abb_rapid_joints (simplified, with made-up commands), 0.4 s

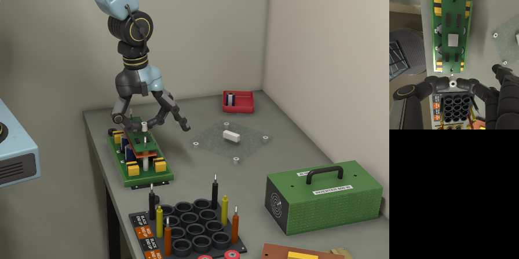R joints 12 11 10 141 -9 21 20, 480 -25 147, 11 -3 -99, 97 -23 12, 10, tips 0 -21 158, 30 94 176, 0 13 159, -30 97 176. Torso joints 540. Base. Camera -179 -1329 922, 46 75 -47, 86 -52 2
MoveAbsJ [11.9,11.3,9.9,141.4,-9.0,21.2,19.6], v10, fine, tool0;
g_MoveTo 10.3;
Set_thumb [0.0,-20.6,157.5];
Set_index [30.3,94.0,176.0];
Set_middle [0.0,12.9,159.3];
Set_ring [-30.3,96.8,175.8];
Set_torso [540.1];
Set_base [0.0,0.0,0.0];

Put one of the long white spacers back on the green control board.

MoveAbsJ [12.0,13.5,9.8,140.4,-9.0,21.9,19.2], v30, fine, tool0;
g_MoveTo 0.0;
Set_thumb [0.0,-13.9,154.6];
Set_index [30.3,94.1,175.9];
Set_middle [0.0,2.3,154.1];
Set_ring [-30.3,96.5,176.0];
Set_base [-0.1,0.0,0.0];
